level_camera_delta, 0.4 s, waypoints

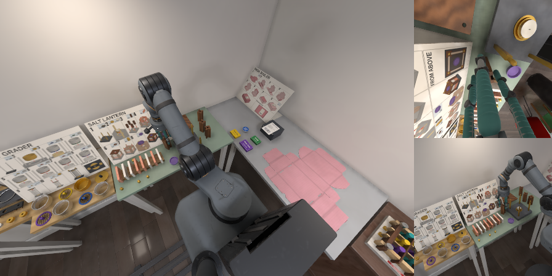R -270 752 544, 0 100 1, 100 0 -4, 56. Base. Camera 839, 0 81 59, 100 0 0

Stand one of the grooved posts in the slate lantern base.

R500502500500501500500 B500501500
